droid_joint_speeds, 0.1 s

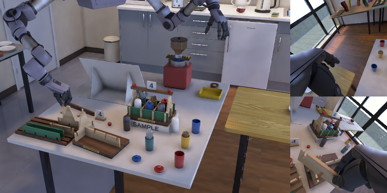R joints -23 65 93 103 -50 -72, 333 -498 250, 0 2 -100, 58 81 2, 3, tips 15 39 124, 21 57 125, 5 56 125, -12 42 56, -28 39 51. L joints 31 20 103 34 -100 5, 573 328 477, -9 -16 -98, -98 16 7, 96, tips 15 12 123, 26 -105 124, 5 -106 125, -16 -106 122, -40 -102 103. Torso joints 678. Base. Camera 1624 -1128 966, -67 60 -44, 67 74 -1

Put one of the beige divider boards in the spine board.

[0.30, -0.72, 0.33, -1.46, 0.05, 1.48, 1.00, 0.000, 0.000, 0.000, 0.000, 0.000, 0.000, 0.000, 0.000, 0.000, 0.000, 0.000, 0.000, 0.000, 0.000, 0.000, 0.01, 0.00, 0.00, 0.00, 0.00, 0.00, 0.00, 0.000, 0.000, 0.000, 0.000, 0.000, 0.000, 0.000, 0.000, 0.000, 0.000, 0.000, 0.000, 0.000, 0.000, 0.000, -0.001, 0.000, 0.000, 0.00]
